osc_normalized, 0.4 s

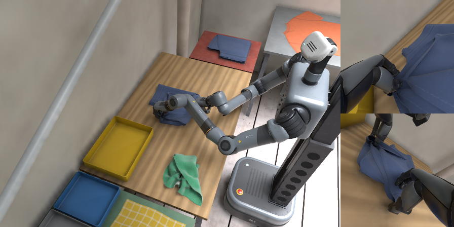R 539 19 20, 5 -2 -100, 94 -33 5, 54, tips 17 11 124, 27 82 124, 6 82 124, -16 82 121. L 732 132 34, 7 0 -100, -99 12 -7, 0, tips 17 -38 123, 24 -55 124, 6 -54 125, -13 -48 121. Base. Camera 263 1069 1234, 26 -60 -75, -92 -40 0

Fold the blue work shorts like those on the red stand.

[0.021, -0.007, -0.001, 0.000, 0.000, 0.000, 0.17, 0.000, 0.033, 0.001, -0.002, -0.036, 0.000, 0.000, -0.035, 0.001, 0.002, -0.042, 0.000, 0.000, 0.000, 0.000, 0.000, 0.000, 0.000, 1.00, 0.000, 0.000, 0.000, 0.000, 0.000, 0.000, 0.000, 0.000, 0.000, 0.000, 0.000, 0.000, 0.000, 0.000, 0.000]
